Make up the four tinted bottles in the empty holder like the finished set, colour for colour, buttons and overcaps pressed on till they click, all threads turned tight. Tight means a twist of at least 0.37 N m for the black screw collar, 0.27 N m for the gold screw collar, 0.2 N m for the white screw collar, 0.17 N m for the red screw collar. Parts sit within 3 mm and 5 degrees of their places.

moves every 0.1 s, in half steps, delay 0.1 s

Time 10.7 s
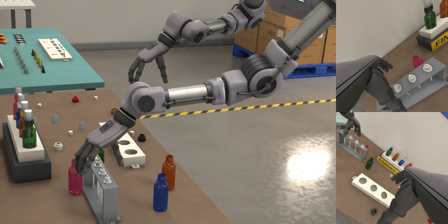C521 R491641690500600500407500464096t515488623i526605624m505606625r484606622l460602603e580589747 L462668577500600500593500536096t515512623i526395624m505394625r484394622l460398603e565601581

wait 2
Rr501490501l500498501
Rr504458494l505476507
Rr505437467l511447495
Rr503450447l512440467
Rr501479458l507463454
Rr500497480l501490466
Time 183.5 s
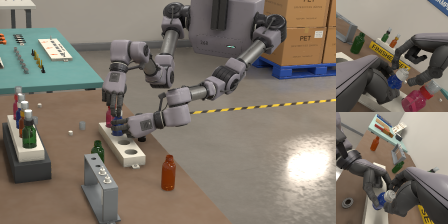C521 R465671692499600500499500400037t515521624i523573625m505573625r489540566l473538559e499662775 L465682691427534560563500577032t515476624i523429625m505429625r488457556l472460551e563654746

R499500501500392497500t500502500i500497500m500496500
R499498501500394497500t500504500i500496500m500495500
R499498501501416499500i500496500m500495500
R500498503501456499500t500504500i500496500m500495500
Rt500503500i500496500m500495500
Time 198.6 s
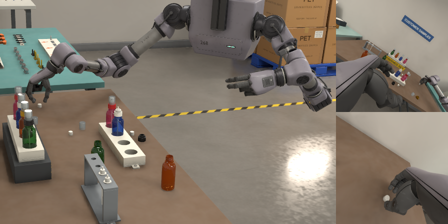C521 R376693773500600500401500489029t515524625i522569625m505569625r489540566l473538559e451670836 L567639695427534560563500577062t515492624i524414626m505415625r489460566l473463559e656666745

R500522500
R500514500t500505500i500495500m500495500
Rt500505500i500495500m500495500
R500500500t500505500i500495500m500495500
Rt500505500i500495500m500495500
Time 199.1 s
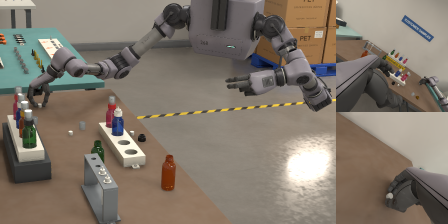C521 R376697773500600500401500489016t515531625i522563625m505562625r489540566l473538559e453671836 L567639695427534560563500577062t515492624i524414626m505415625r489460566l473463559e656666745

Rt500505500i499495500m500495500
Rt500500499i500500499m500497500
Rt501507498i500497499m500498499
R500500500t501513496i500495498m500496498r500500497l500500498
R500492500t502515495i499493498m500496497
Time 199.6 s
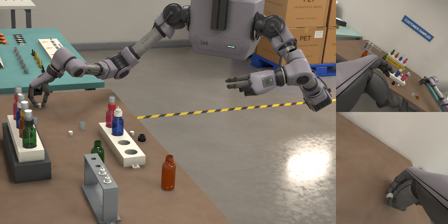C521 R376697773500600500401500489010t515533625i522560625m505558626r489540566l473538559e453671836 L567639695427534560563500577062t515492624i524414626m505415625r489460566l473463559e656666745

R500478500t501510497i500494498r500500497l500500497
R500458500r500500497
R500444500l500500498
R500452500t501510497r500500497l500500498
R500466500
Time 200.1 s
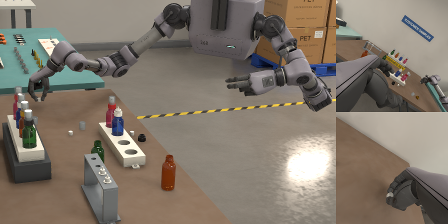C521 R376689773500600500401500489008t515535624i522559625m505558625r489540561l473538556e450669836 L567639695427534560563500577062t515492624i524414626m505415625r489460566l473463559e656666745

R500486500m500495498r500501497l500501498
Rt501511497l500501498
Ri499493498r500501498l500501498
Rt501511496r500501498l500501498
R503498497501498501500t501512496
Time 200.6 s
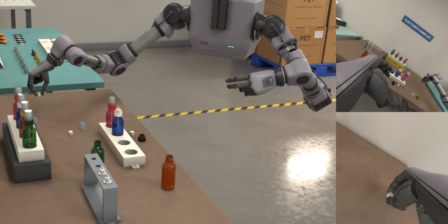C521 R376685773500600500401500489008t515535624i522559625m505559625r488541557l473539553e449667835 L567639695427534560563500577062t515492624i524414626m505415625r489460566l473463559e656666745

R512492490501494501500m500494498r500501499l500501499
R523484478500490500500t502512496
R542474460500480500500m500494497r500501500
R557464447500474500500t502513496 L500500500
R570458436500470500500i499492497m500494497
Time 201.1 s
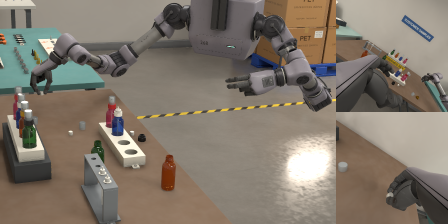C521 R381681768499600500402499480008t515536624i522559626m505558625r488543556l472540551e451668832 L566639695427534560563500577062t515492624i524414626m505415625r489460566l473463559e656666745

R574456432500466500500
R574460432499466499500
R574462432499466499500
R575464431500464500500
R575466431500466500500
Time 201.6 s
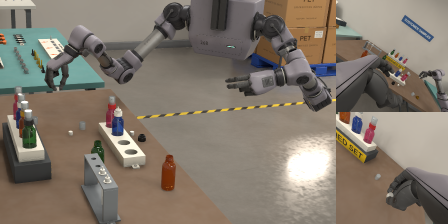C521 R401670750499600500413499451008t515535624i521559625m505558625r488543556l472540551e458671817 L566639695427534560563500577062t515492624i524414626m505415625r489460566l473463559e656666745

R578468428500466500500
R577472429500466500500
R577474429499464499500
R577476429499464499500
R577480429500464500500
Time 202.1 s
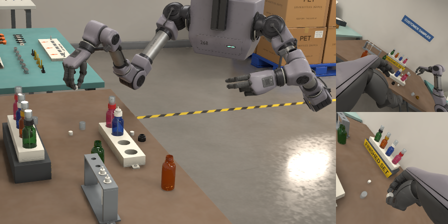C521 R423662731499600499434498425008t515535624i521559625m505558625r488543556l472540551e472670797 L567639695427534560563500577062t515492624i524414626m505415625r489460566l473463559e656666745

R578482428500464500500
R579486426499464499500
R578490428499464499500
R579496429500464500500
R577498429500464500500
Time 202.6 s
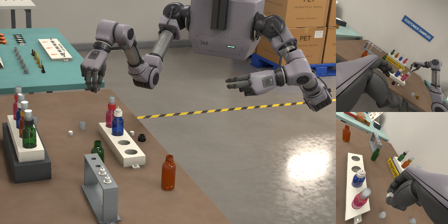C521 R445657711499600498463498407008t515535624i521559625m505558625r488543556l472540551e487664781 L567639695427534560563500577062t515492624i524414626m505415625r489460566l473463559e656666745

R574500432499466499500
R566502441499470499500
R545504457499478499500
R531504472499486499500
R516502485
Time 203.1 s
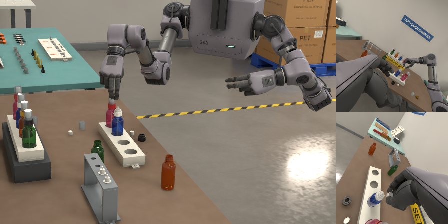C521 R463657694500600498491498400008t515535624i521559625m505558625r488543556l472540551e498658773 L567639695427534560563500577062t515492624i524414626m505415625r489460566l473463559e656666745

R505502494499498501500
R501500499
hold
hold
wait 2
R499508501501500499500
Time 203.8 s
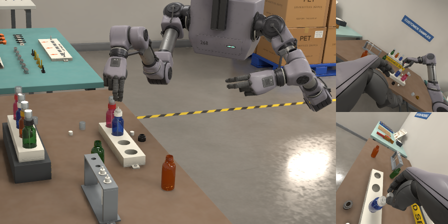C521 R465658692500600498494498400008t515535624i521559625m505558625r488543556l472540551e499657772 L567639695427534560563500577062t515492624i524414626m505415625r489460566l473463559e656666745

R500516503
R500520503501500499500
R501520501
R499514499
R497510497
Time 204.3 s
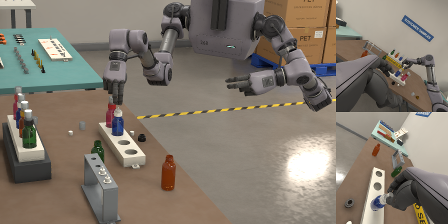C521 R465662693501600499494499400008t515535624i521559625m505558625r488543556l472540551e499659773 L567639695427534560563500577062t515492624i524414626m505415625r489460566l473463559e656666745

R496508496
R498508496
R500510497
R500510500
R501506501
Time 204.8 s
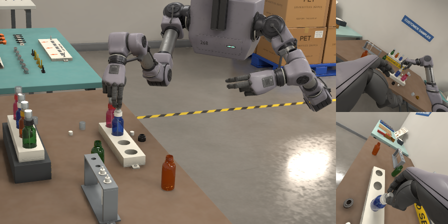C521 R464664692501600499494499400008t515535624i521559625m505558625r488543556l472540551e499660773 L567639695427534560563500577062t515492624i524414626m505415625r489460566l473463559e656666745

hold
hold
R501506501t502519493i499490496m500492496
R500508503t505534483i499482492m500484492r500499501l500500501
R502514504t509548468i498473487m500476486
R502522507t509548467i498473486m500476486
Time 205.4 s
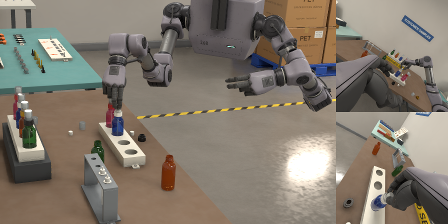C521 R465665692500600498494498400007t514536624i521558625m505558624r488543556l472540551e499660774 L566639695427534560563500577062t515492624i524414626m505415625r489460566l473463559e656666745

R505530510t509547468r500501499l500500499
R506536511i498472485m500476485
R505542513t509546467i498473486
R506548514
R506546514
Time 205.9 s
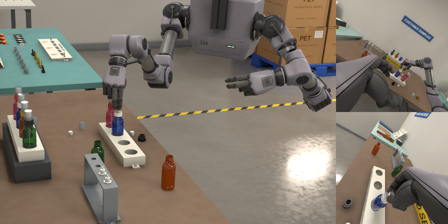C521 R464666693500600496494496400004t514539623i522559625m505558624r488543556l472540551e500663775 L566639695427534560563500577062t515492624i524414626m505415625r489460566l473463559e656666745

R506540511
R505528507
R503516506
R501506501
R500496497
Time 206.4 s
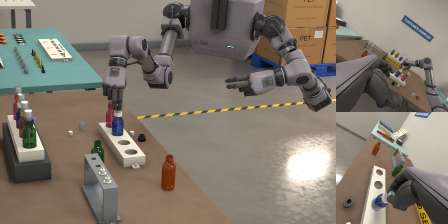C521 R465666693500600497494497400004t513539623i521558625m505558624r488543556l472540551e500663775 L566639695427534560563500577062t515492624i524414626m505415625r489460566l473463559e656666745

R500488497
R500484497t509544471i498475488m500477487l500501500
R499484499t507538477i498479490m500480489r500500499
R499488499t507534482i498481492m500482491
hold
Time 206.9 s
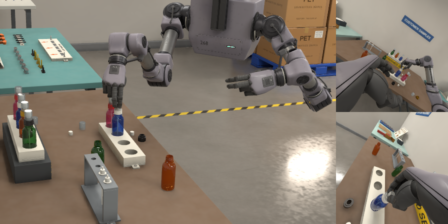C521 R465664692501600498494498400005t513539623i521558625m505558625r488543556l472540551e499660774 L567639695427534560563500577062t515492624i524414626m505415625r489460566l473463559e656666745

hold
hold
hold
hold
R501512501
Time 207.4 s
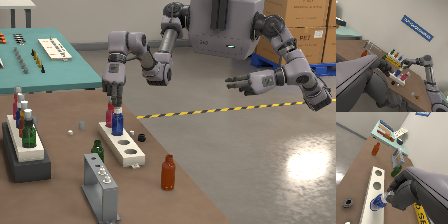C521 R464663692501600499494499400005t515538623i521559625m505558625r488543555l472541551e499659773 L567639695427534560563500577062t515492624i524414626m505415625r489460566l473463559e656666745

R501522501
R500518500t504535481r500500501
R500508500t503527487i499485494m500487493
R500504500t501510497i500495498m500495498r500500501
Rt501500500i500501500m500500501r500500499
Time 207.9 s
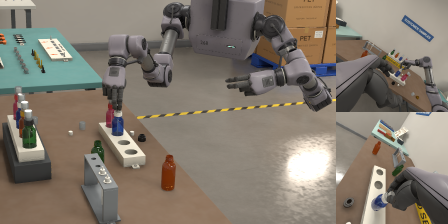C521 R464666692501600498494498400005t514538623i521559625m505558625r488543556l472541551e499661774 L567639695427534560563500577062t515492624i524414626m505415625r489460566l473463559e656666745

Rt501500500m500501500r500500499
Rt500500499i500501500m500501500
R500504500i500501500m500501499
Rt500498499i500503500m500503500
Rt500493500i501507500m500508501r500499503l500499502
